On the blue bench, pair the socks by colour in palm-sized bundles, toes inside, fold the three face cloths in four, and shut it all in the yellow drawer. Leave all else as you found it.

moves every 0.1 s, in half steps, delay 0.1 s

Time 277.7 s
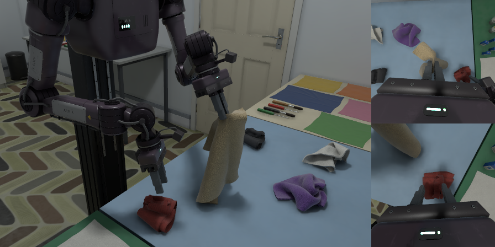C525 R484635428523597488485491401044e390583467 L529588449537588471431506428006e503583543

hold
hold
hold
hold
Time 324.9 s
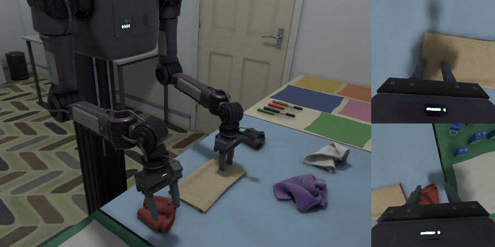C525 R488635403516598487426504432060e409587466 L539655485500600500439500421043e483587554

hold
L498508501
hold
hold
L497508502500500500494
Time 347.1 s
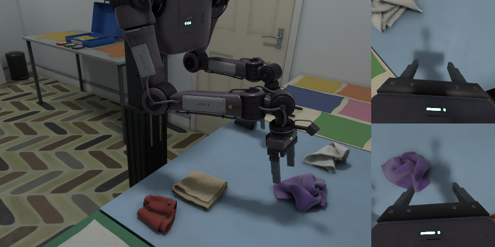C525 R574628438517598488439500421099e480583473 L591633526516598490404513474080e511584590

L535488430496490498504
L535488427497492499500
L537488426496492501504
L537488424494492502500
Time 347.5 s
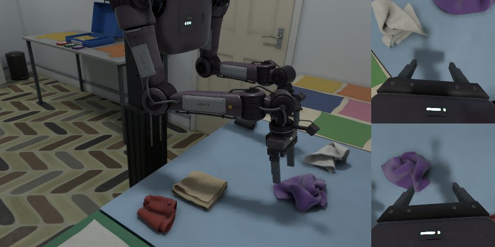C525 R574628438516598488439500421099e480583473 L600631510517598488406512468088e525587582

L538490421496492501504
L541490419494492499500
L544492419494490499504
L544492416496492501500
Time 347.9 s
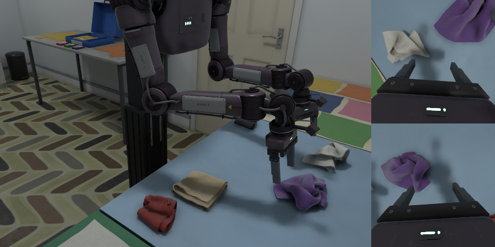C525 R574628438517598488439500421099e480583473 L609629492517598486408510461096e537586568

L547494412496492501504
L547494410494492499500
L546496415494492499500
L528496449
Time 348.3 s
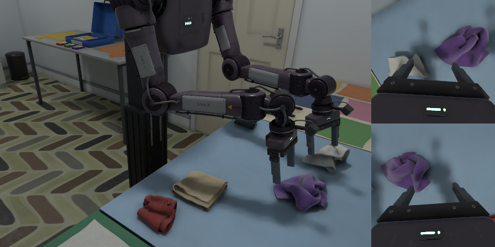C525 R574628438517598488439500421099e479583473 L620628472517597484411508455100e550580552

hold
hold
hold
hold
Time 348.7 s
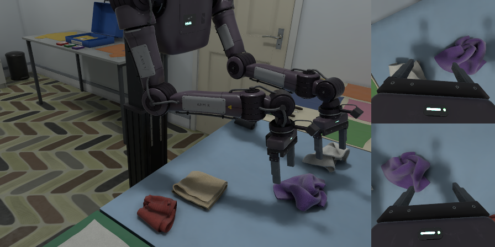C525 R574628438517598488439500421099e479583473 L623628468518597483412508454100e554576547

hold
R502496503503514501488 L498496497499488503492
R503492508504526499476 L494492495499476506483
R503492512504530499500 L489492495500472507500
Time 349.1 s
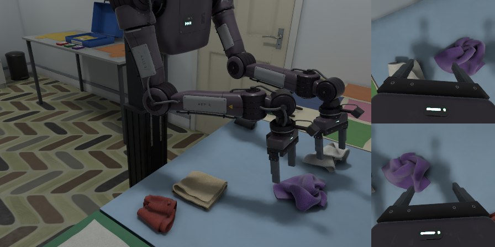C525 R575628438515598488433501426099e480583473 L623628467517597484415507448100e554576546

R502492511504532499464 L489492495500472507475
R504492509507532500500 L491490494500472507500
R504492509507532500478 L491492494502472506478
R504492509504532499500 L492494496502472506500
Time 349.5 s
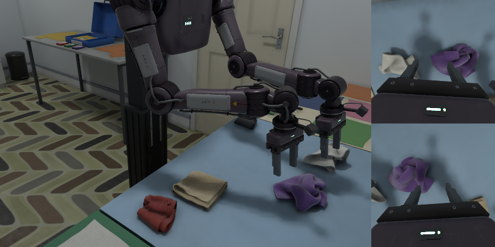C525 R576626440513599489417505444056e482582473 L621626466515598488428502431069e555574543

R502492511504530499488 L492492496499472506492
R502492511507530500500 L489490495499472506500
R504492509507532500488 L489492495500472507492
R504492509504532499500 L492492496500472507500
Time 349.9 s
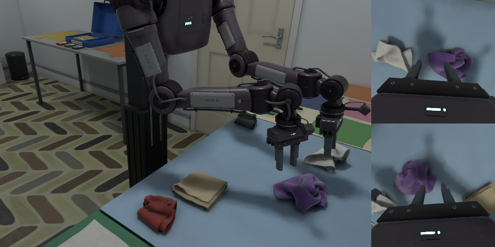C525 R577625442510599491406507466033e484582474 L619625464512599491445499417052e555572541

R504492509504532499488 L492490496499472506491
R502492511507530500500 L492492496499472506500
R502492511507528500500 L492492496500474507500
R502494506503518501500 L493494497501484504500
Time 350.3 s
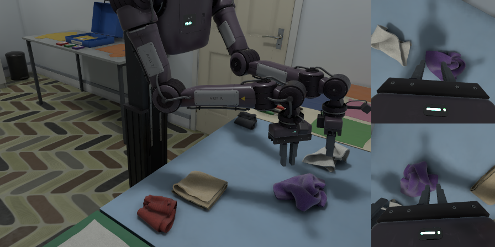C525 R578624444508599494401508490016e487581474 L618624463509599493464496407042e555570537

hold
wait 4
L498498504
L498496504
hold
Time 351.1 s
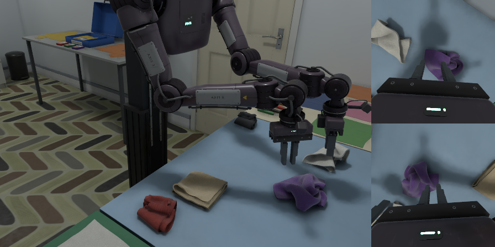C525 R578623444508599494400507495016e488580474 L617623463508599493468496405042e556569536

L499498503
hold
hold
R499502503 L498502501
R499514503e504516502 L498514501e503510493
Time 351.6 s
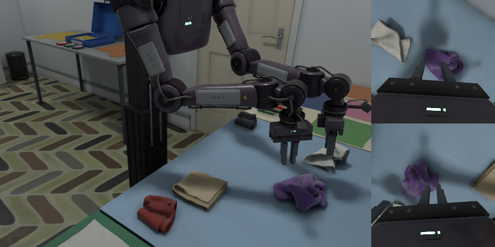C525 R578623444508599494400507495016e488580474 L617623463508599493468496405042e556569536

R498530501e503534501 L497530502e503530493
R496544501e504542499 L497542502e503538493
R498550501e504540499 L498548501e503536493
R498546501e504538499 L498546501e502536496
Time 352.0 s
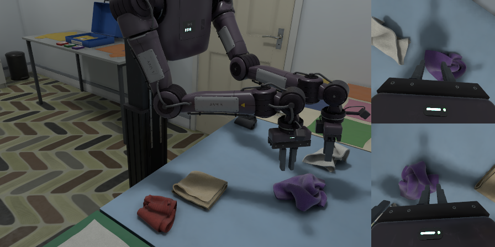C525 R578630445508600494400507495016e488587474 L617630463508599493468496405042e556576536

R498540501e504538499 L497540502e502536496
R498536501e504538499 L499536503e504534495
R498536501e506538498 L498538501e504534495
R498530501e506538498 L498530501e504536495
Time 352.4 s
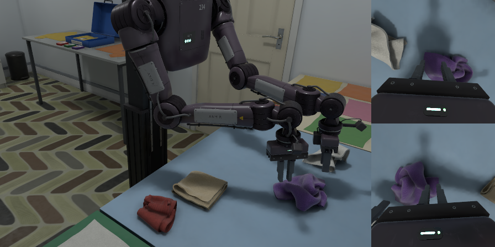C525 R578640445508599493400507495016e487596474 L617640463508599493468496405042e556585536

R498516501e508528497 L499516503e505526497
Re506510498
hold
R497500502 L497498502
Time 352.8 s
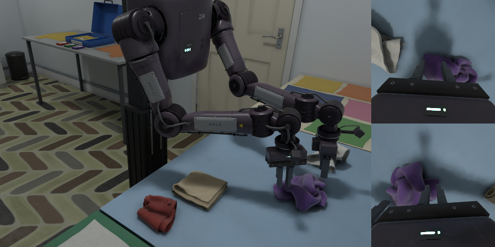C525 R578644444508599494400507495016e488602474 L618644463508599493468496405042e556591536

hold
hold
R501516502506500498500 L500514500502500503500
R502538503512500497500 L501538497508500509500
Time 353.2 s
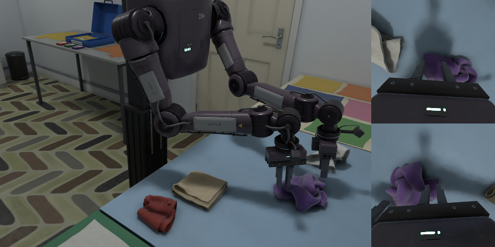C525 R578644445508600494400507495016e488602474 L617644463508599493468496405042e556591536

R501548504511500498500 L501546497510500510500
R499540503 L499538498507500510500
R498528501 L497524502503500505500
R498520501500500500505 L495512503
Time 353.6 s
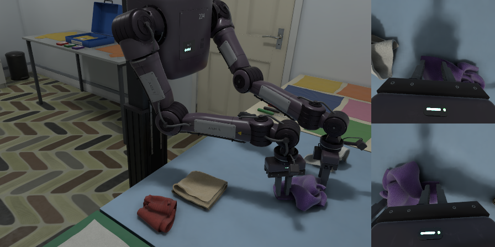C525 R579654445509600500401509495016e489602477 L618653462501600499469500405042e559584530

R498512501 L496506505500500500500
R501504502500500500511
R504502502 L498506504
R506504501500500500506
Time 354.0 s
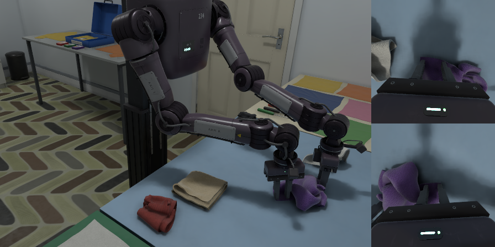C525 R579656445509600500401509495026e489602477 L618655462500600499469499405042e560583529

R506504501 L498506504
R506502501500500500506 L498508504
R506502501
R506504501500500500505 L498508504
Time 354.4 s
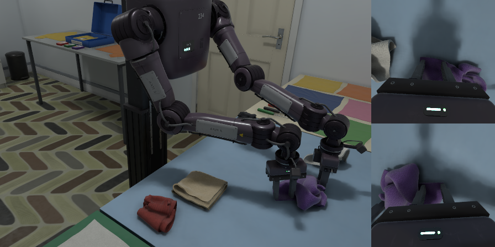C525 R580656445509600500401509495039e491601477 L618655462500600499469499405042e560583529

R506502501
R506502501 L498510504
hold
L496510505
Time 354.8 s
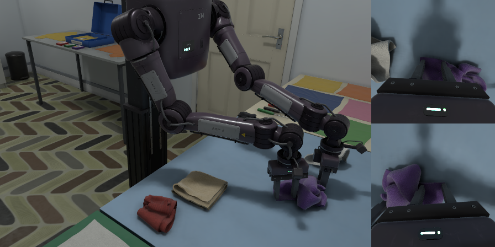C525 R582656445508600500400508495044e492600476 L618655462500600499468499405042e560583529

hold
hold
R500506500500500507500 L495508503496500501500
R500508500499500513492 L496506505488500503500
R500508500500500510500 L499502506483500507500
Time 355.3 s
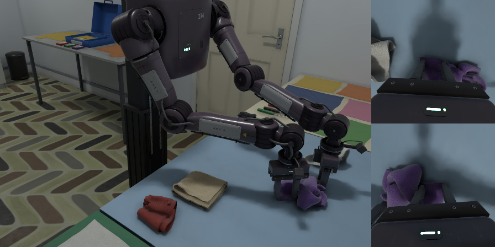C525 R582656445506600500400506495044e493600476 L618655462499600497468497405042e559584530

R498506501499500506490 L497500507483500507500
R498506501499500503500 L498500508489500502500
R500506500 L501502512
R499506503500500500490 L503502515
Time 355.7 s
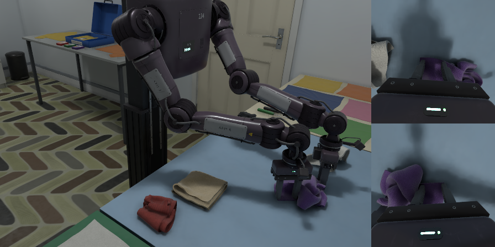C525 R582656445501600500400501495035e496598474 L618655462496599485469485406042e556588532

R499506503500500500490 L504502519
R498506501501500502494 L505502521
R498506501501500502490 L505502521
R498506501 L505502521
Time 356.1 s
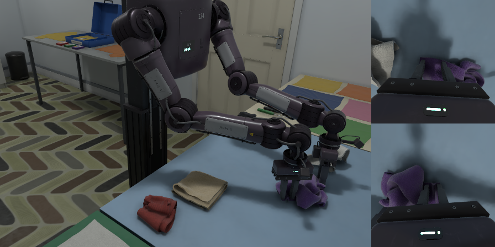C525 R583656445501600500400501495020e497597474 L619655465496599485469485406042e555590534

R498506501500500500495 L504502519
R499506503 L504502519
R499506503500500500496 L504502517
R501506502 L503504512503500501500
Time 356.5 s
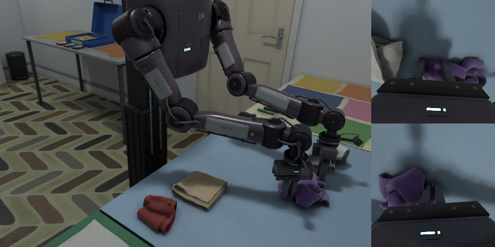C525 R583656445501600500400501495010e497597474 L620655469496599485469485406042e554592536

L501504509508500497500
R501506502 L499506506512500497500
L499506506517500496500
R498506501500500500490 L501508504515500494500
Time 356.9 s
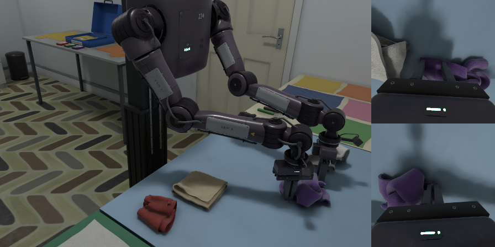C525 R584656445501600500400501495005e498597474 L620655470497600490469490406042e556591537

R498504501 L501508504514500495500
R498502501
R498500501
hold
